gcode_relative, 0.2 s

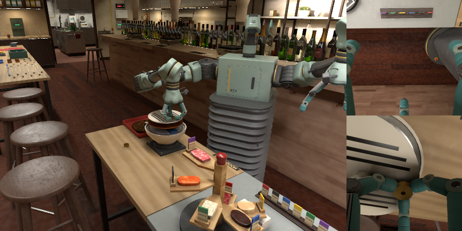R 408 -243 954, 0 0 -100, 73 68 0, 21, tips 0 -20 132, 16 9 132, -16 9 132. L 527 364 1141, 0 0 -100, 0 -100 0, 142, tips 0 82 147, 71 -41 147, -71 -41 147. Base. Camera 1375 259 1411, -82 -43 -37, -46 89 0

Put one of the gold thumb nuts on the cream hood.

T1 G91 G1 X0.0 Y0.0 Z3.1 A0.0 B0.1 C12.6 S22.3
T1 M100 (thumb) 0.0 -6.1 2.0
T1 M100 (index) 5.2 4.0 2.2
T1 M100 (middle) -5.1 5.1 2.3
